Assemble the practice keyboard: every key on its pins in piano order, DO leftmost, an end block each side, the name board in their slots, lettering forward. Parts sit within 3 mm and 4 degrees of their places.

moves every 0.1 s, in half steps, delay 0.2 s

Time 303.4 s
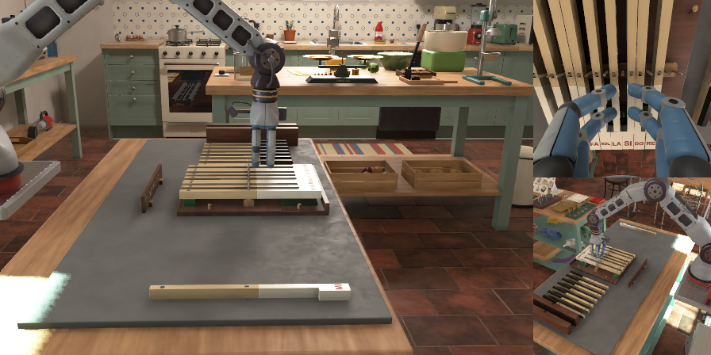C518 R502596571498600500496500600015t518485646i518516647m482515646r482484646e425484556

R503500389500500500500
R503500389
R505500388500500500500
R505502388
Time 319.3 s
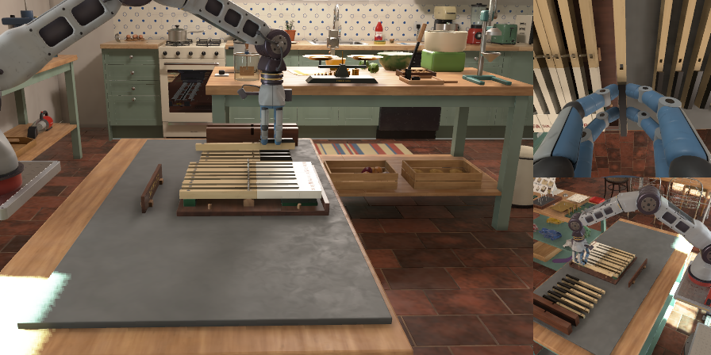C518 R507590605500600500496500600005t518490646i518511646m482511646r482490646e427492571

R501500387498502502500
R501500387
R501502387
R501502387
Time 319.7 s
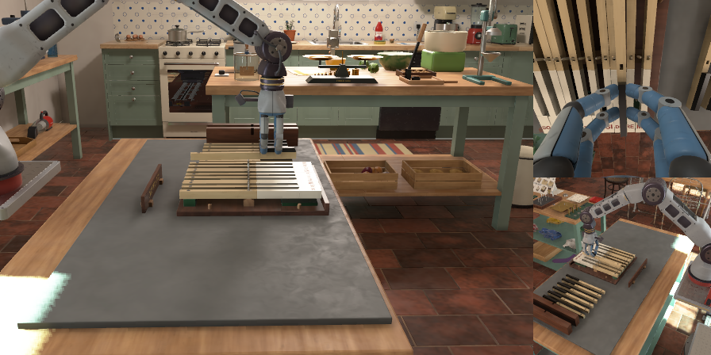C518 R507590582500600500496500600005t518490646i518511646m482511646r482490646e426486559

R501504389500500502500
R500504395
R500506413
R499506436
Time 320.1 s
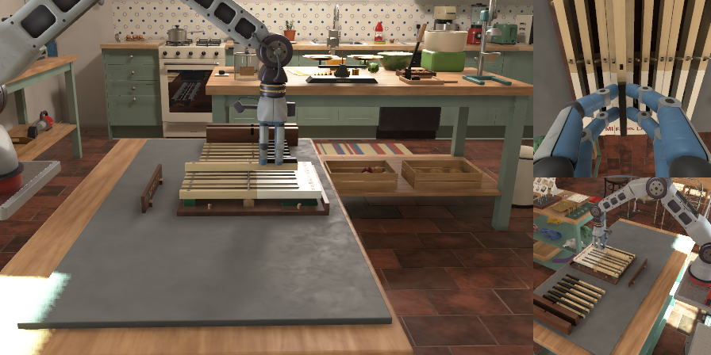C518 R507591558499600500496500600005t518490646i518511646m482511646r482490646e426482547

R501504466
hold
hold
hold
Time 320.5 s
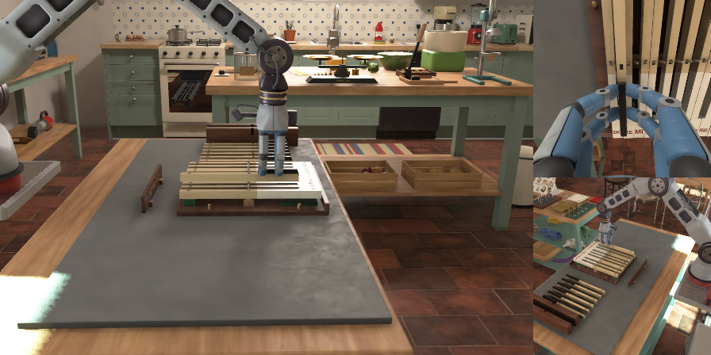C518 R506592544499600500496500600005t518490646i518511646m482511646r482490646e426482540

R498502498499502504500
R498506498499502508500
R500508498499502508500
R502510500
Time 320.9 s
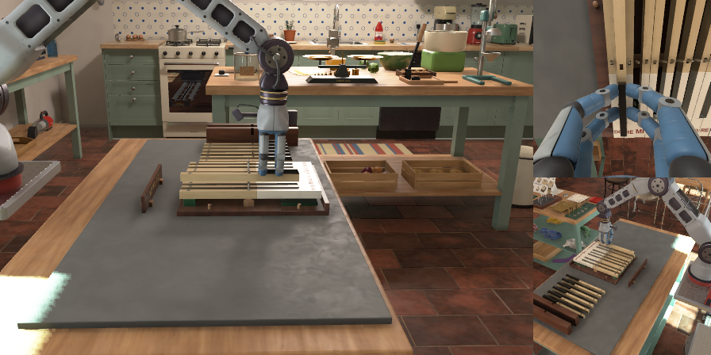C518 R506592544498600500497500600005t518490646i518511646m482511646r482490646e427482540

R502512500501500504500
R500516500501500504500
R500518500501500504500
R500520500
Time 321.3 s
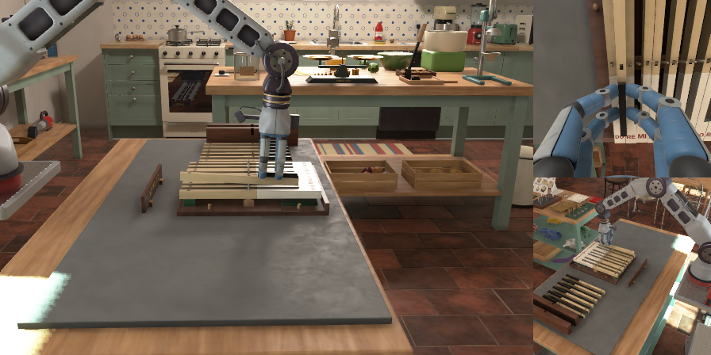C518 R506594544494600499498500600005t518490646i518511646m482511646r482490646e429485540

R500518500
R500514500500500498500
R498512500499500494500
R496510501501500492500
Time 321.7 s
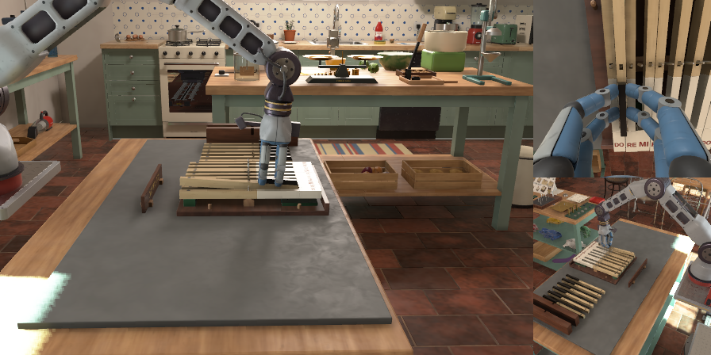C518 R506598544492600500498500600005t518490646i518511646m482511646r482490646e431487540

hold
hold
hold
hold
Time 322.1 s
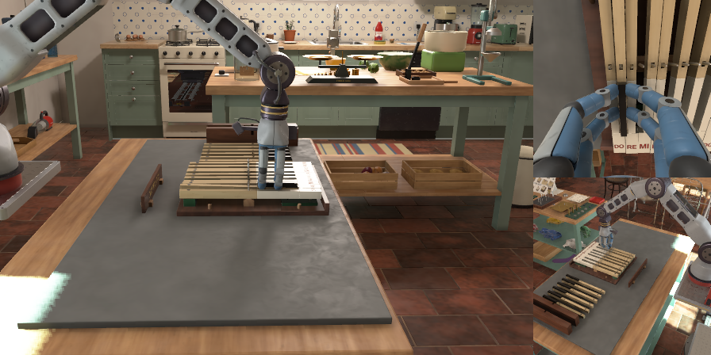C518 R506600544496600500497500600005t518490646i518511646m482511646r482490646e430486540

Rt500512494i500483492m500483492r500516492
Rt500504498i500494498m500494498r500506498
Rt500499500i500501500m500501500r500499500
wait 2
Rt500499500i500501500m500501500r500499500
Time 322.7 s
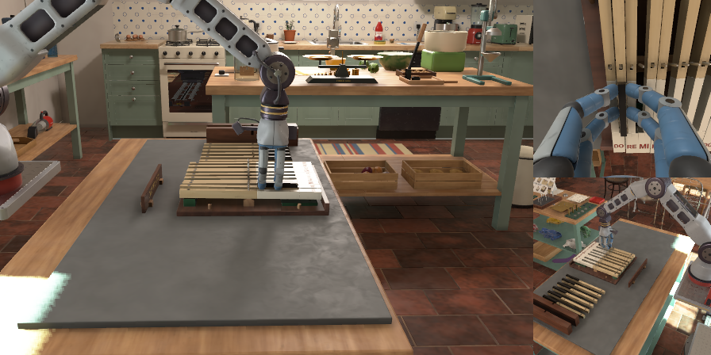C518 R506600544496600500498500600007t518489646i518512647m482512646r482489647e430486540

Rt500497500i500503500m500503500r500497500
hold
hold
hold
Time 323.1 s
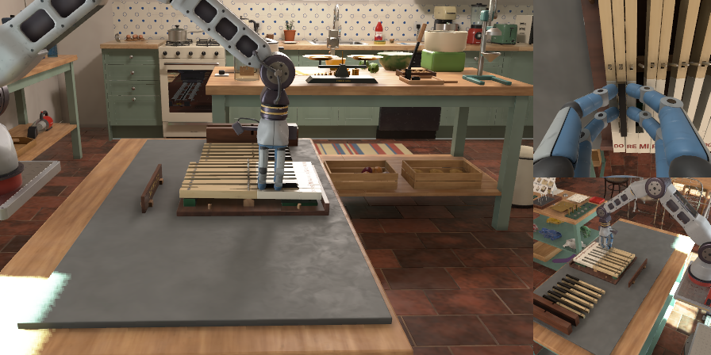C518 R506600544496600500498500600011t518487647i518514647m482514646r482488647e430486540

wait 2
R501480508
R501462522
R500468557500500498500r500499500
R500490587t500499500
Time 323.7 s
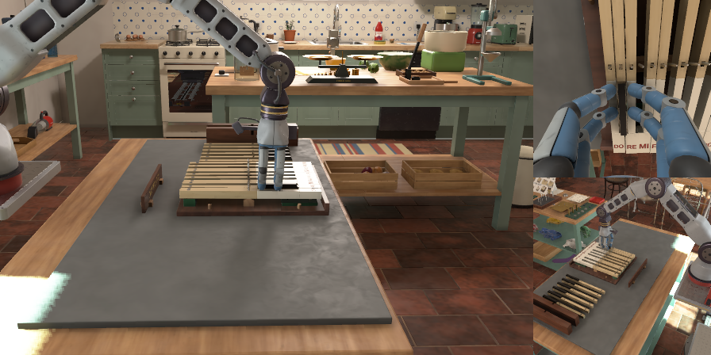C518 R506599544496600500498500600014t518485647i518515647m482516646r482486647e429486540

R498502605r500499500
R500502607500500498500r500499500
R500502607
R498502605
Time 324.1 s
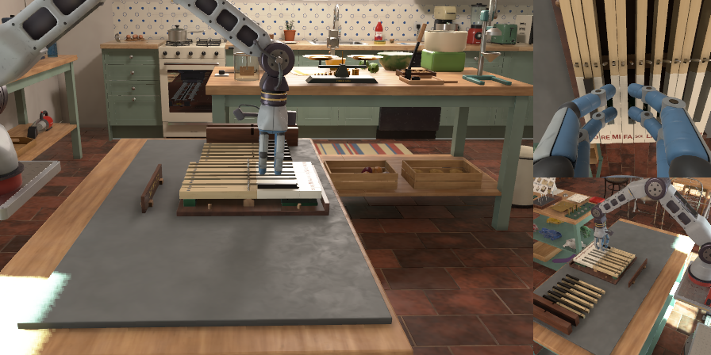C518 R506595560497600500498500600015t518484647i518515647m482516646r482485647e428485548

R498504605
R500502607502500498500
R500502607
R500502605500500498500
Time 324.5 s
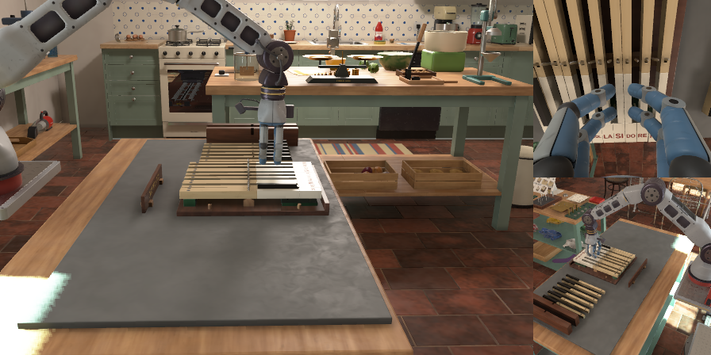C518 R506595582498600499498500600015t518484647i518515647m482516646r482484647e428488560

R500502605500500498500
R498504605502500498500
R500504603502500498500
R499506597
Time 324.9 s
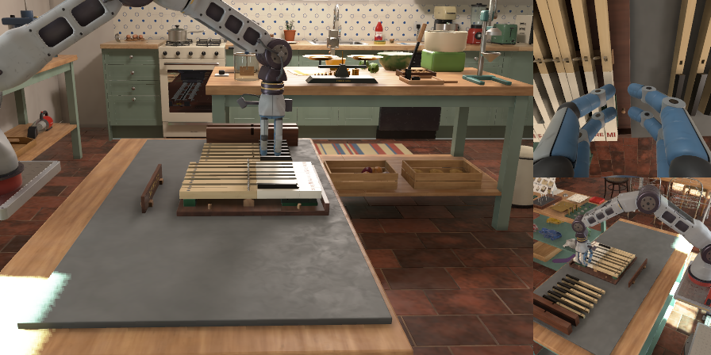C518 R507596604499600499498501600015t518484647i518516647m482516646r482484647e429494571

R501508581
R500506559
R500504530
hold
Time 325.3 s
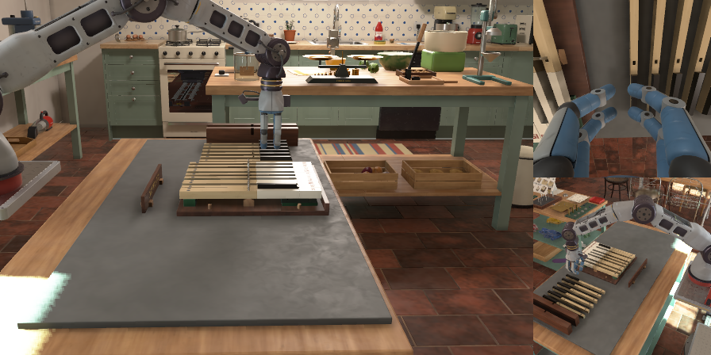C518 R507597624500600500498500600015t518484647i518516647m482516646r482484647e429503581

hold
hold
R500518498500498500500
R498536498
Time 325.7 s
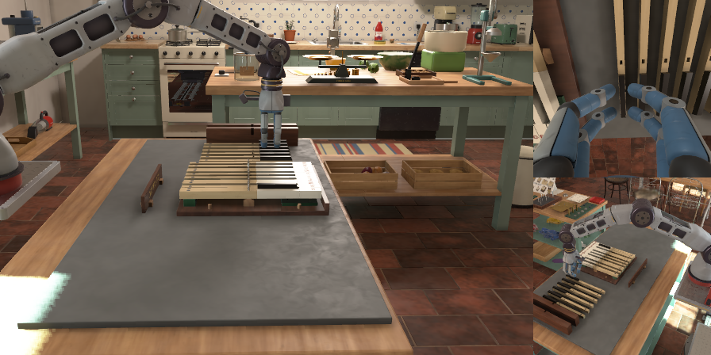C518 R507597628500600500498500600015t518484647i518516647m482516646r482484647e429505583

R498544498500498500500
R498534498
R500530500500498500500
R500526500
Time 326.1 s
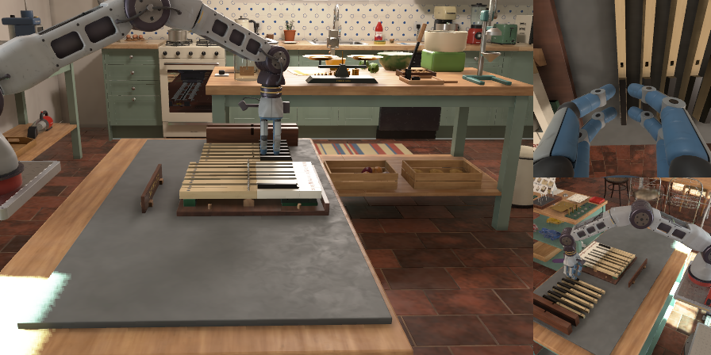C518 R507603627500600500497500600015t518484647i518516647m482516646r482484647e430507584

R500516500
hold
R500500500
Rt500502500i500498500m500499500r500502500
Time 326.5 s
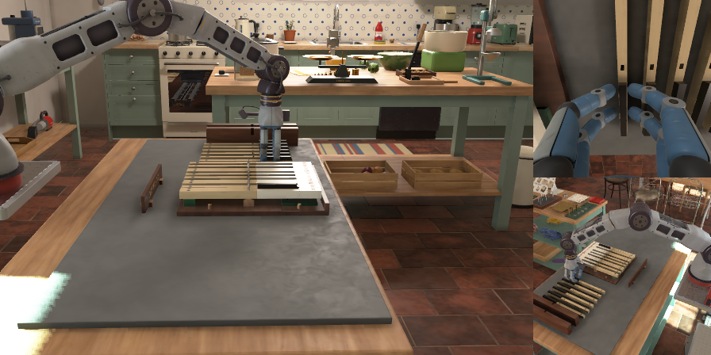C518 R507608627500600500496500600015t518484647i518516647m482516646r482484647e431510584

Rt500505500i500495500m500496500r500505500
Rt500505500i500495500r500505500
Rt500505500i500494500m500496500r500505500
Rt500501500i500499500m500496501r500501500
Rt500502499i500497499m500499500r500503499
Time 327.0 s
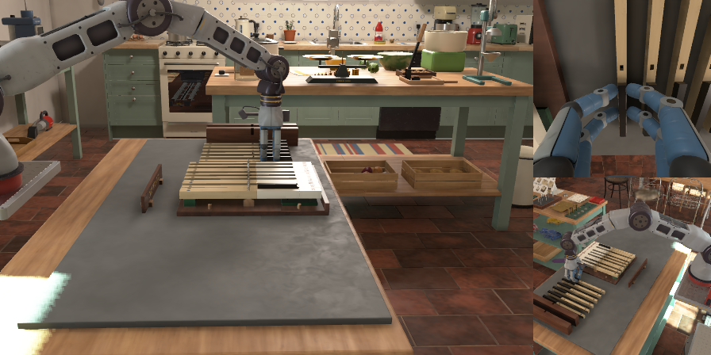C518 R507608627500600500496500600009t518488647i518513647m482513646r482488647e431510584

Rt500508497i500488495m500491496r500511496
Rt500514494i500480490m500483491r500519491
R500498500t500517492i500475487m500478488r500524488
R500488500t500516492
R500476500r500522488
R500470500m500479490
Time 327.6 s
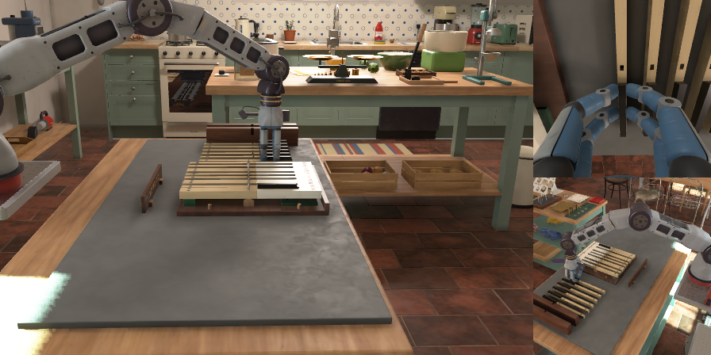C518 R507608627500600500496500600005t518490647i518511647m482511646r482490647e431510584

R500472500
R500482500
R500492500
hold
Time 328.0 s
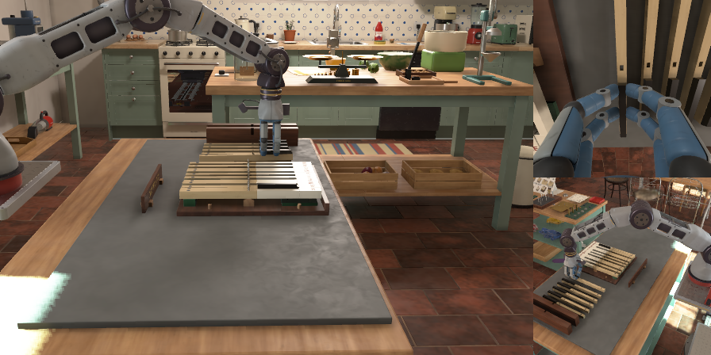C518 R507603627500600500496500600005t518490646i518511647m482511646r482490646e430507584

hold
R500472498
R501446492
R497436466
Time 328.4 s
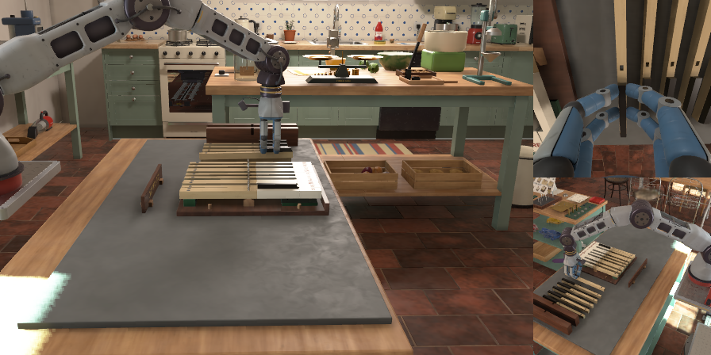C518 R507600627500600500496500600005t518490646i518511647m482511646r482490646e430506584

R496454438500500502500
R492472412
R492494400499500504500
R492504396
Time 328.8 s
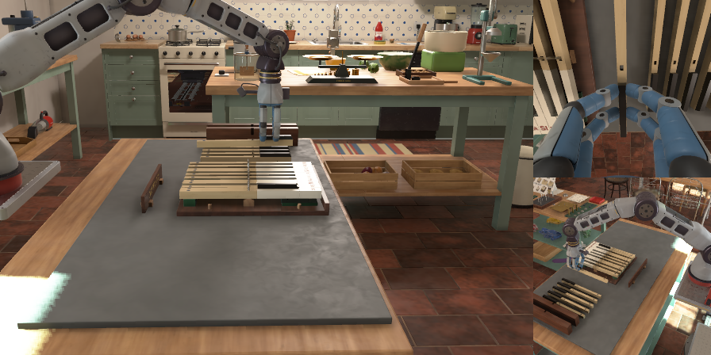C518 R506590618500600500496500600005t518490646i518511647m482511646r482490646e427498579

R493508402
R491506420500500502500
R494506440
R496504468
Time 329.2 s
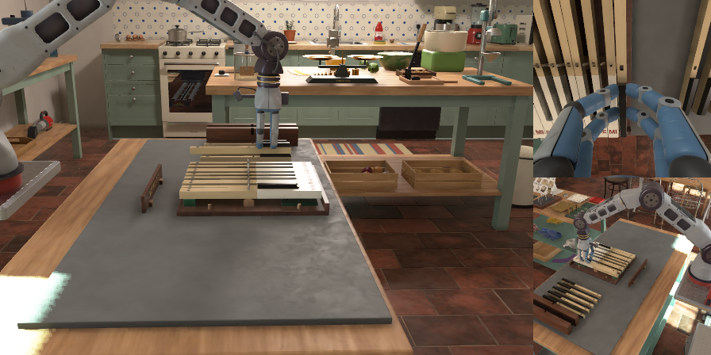C518 R504591598498600500496500600005t518490646i518511647m482511646r482490646e426489568

hold
hold
hold
R506502499
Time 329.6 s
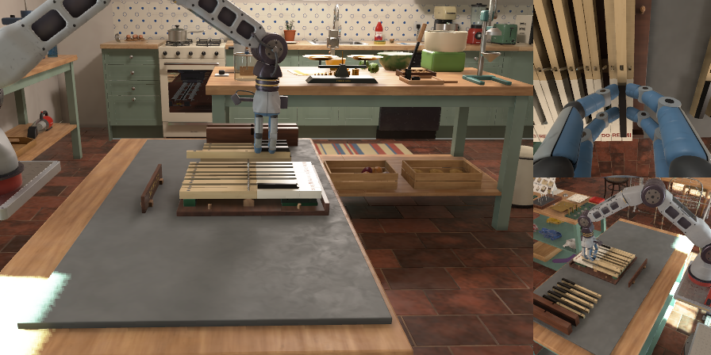C518 R503592592498600500496500600005t518490646i518511647m482511646r482490646e425487564

R510504499500502502500
R508506499499502504500
R502508500499500504500
R502514500501500504500
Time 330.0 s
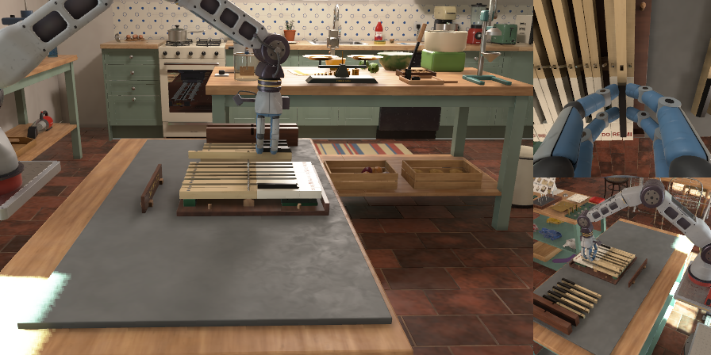C518 R504593592497600500497500600005t518490646i518511647m482511646r482490646e426488564

R502516500501500504500
R502518500501500504500
R500518500
R500518500
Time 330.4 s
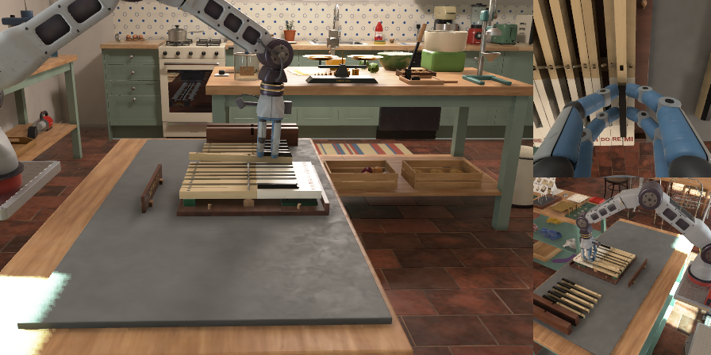C518 R505595592494600500496500600005t518490646i518511647m482511646r482490646e428491565

R498514500500500498500
R498514500499500494500
R496512501501500492500
Rm500479489r500521490
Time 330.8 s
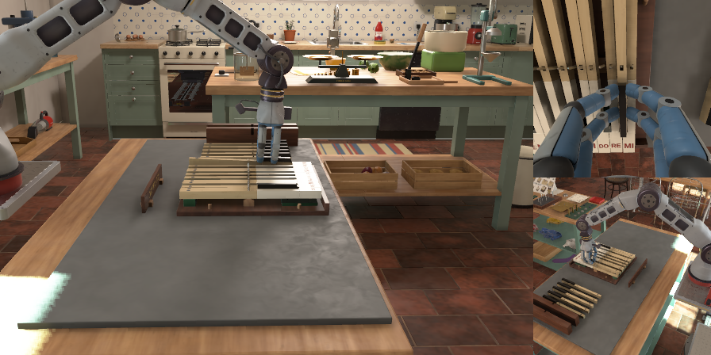C518 R505599592495600500496500600005t518490646i518511647m482511646r482490646e430492565

hold
hold
hold
Rt500508496i500488495m500489495r500511495
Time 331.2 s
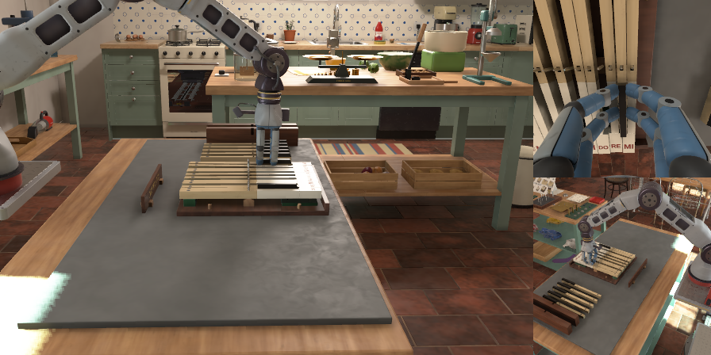C518 R504600592498600500496500600005t518490646i518511647m482511646r482490646e428491565

Rt500501500i500499500m500499500r500501500
Rt500499500i500501500m500501500r500499500
hold
Rt500500499i500501499r500500499
Rt500499500m500501500r500499500
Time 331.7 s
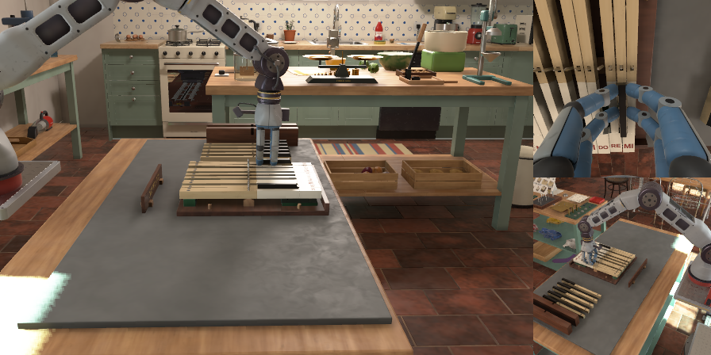C518 R504600592498600500496500600008t518488647i518512647m482513646r482489647e428491565

Rt500496500i500504500m500503500r500496500
Ri500503500m500504500
Rt500498500
Rm500501500r500499500
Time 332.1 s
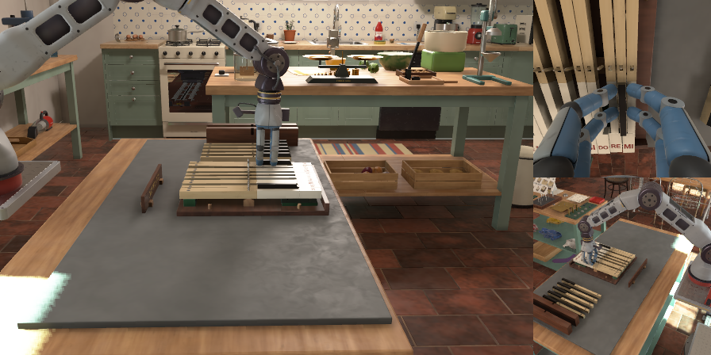C518 R504600592498600500496500600013t518486647i518515647m482514646r482486646e429491565

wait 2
R501480506
R502464516
R502468546500500498500
R502492576
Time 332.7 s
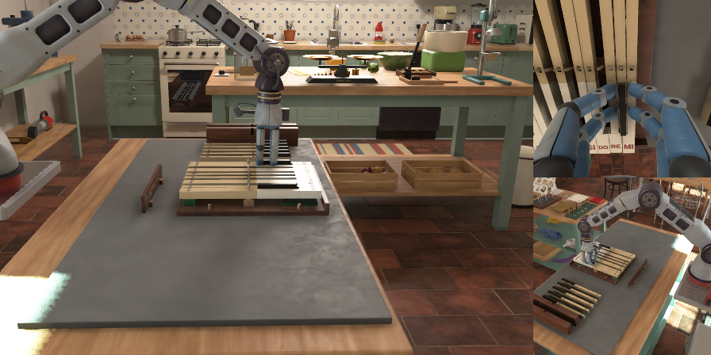C518 R504599592497600500496500600016t518484647i518516647m482516646r482485646e428491565

R503502596500502498500r500499500
R505506598500502498500
R505504598
R503506596500500498500
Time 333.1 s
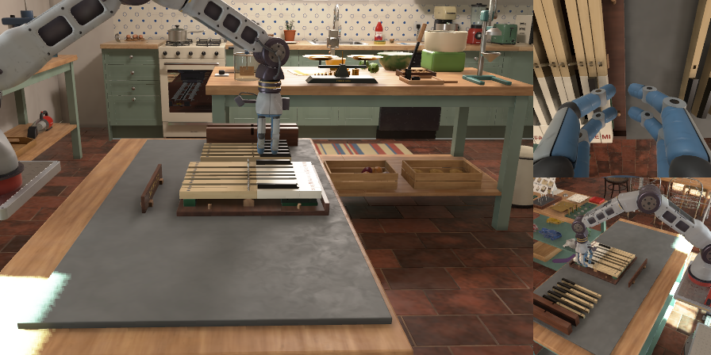C518 R505595606498600500497500600016t518484647i518516647m482516646r482485646e428494572

R503506593
R504508586
R504508570
R501506552
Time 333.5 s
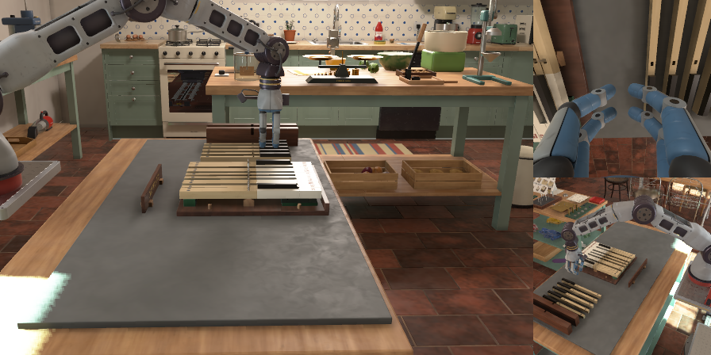C518 R506596626500600499497501600016t518484647i518516647m482516646r482484646e429503583

R502502526
hold
R500500500
hold
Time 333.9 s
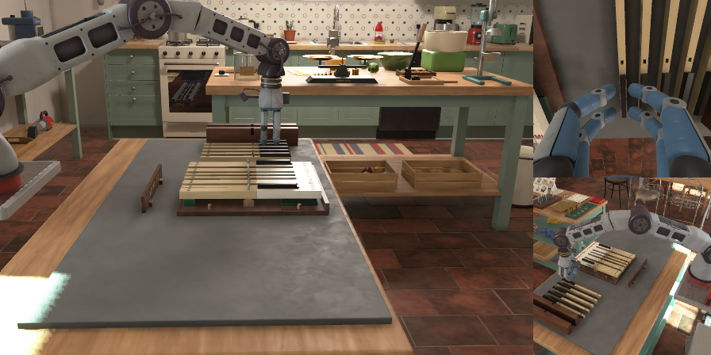C518 R507597637500600499497501600016t518484647i518516647m482516646r482484646e430512589

R500504500
R500518500
R498536498500498500500
R498542498
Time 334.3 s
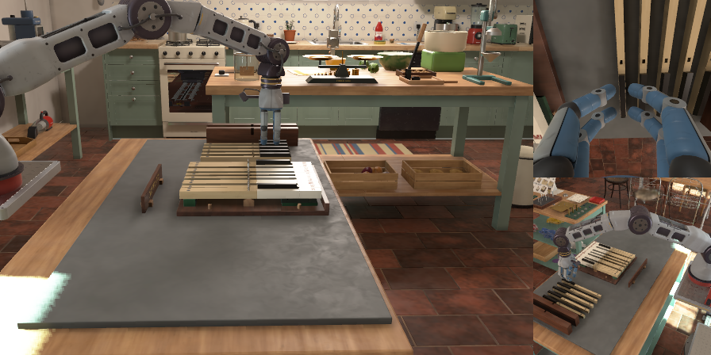C518 R507598637500600500497500600016t518484647i518516647m482516646r482484646e430512589

R500534498
R500530500
R500526500
R500516500
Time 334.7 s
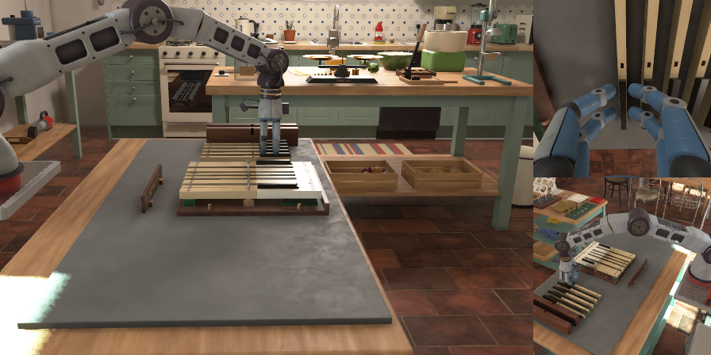C518 R507605637500600500497500600016t518484647i518516647m482516646r482484646e431515589

hold
R500500500
Rt500504500i500497500m500498501r500503500
Rt500506500i500495500m500496501r500504500
Rt500506500i500495500m500496500r500504500
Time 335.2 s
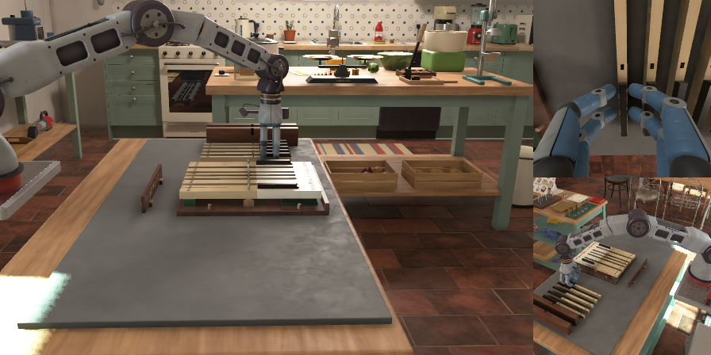C518 R507608637500600500497500600015t518485647i518516647m482516646r482484646e431516590

Rt500506500i500495500m500494500r500505500
Rt500500499i500500499m500499499r500505500
Ri500500499r500505500
Rt500507497i500492497m500492497r500505498
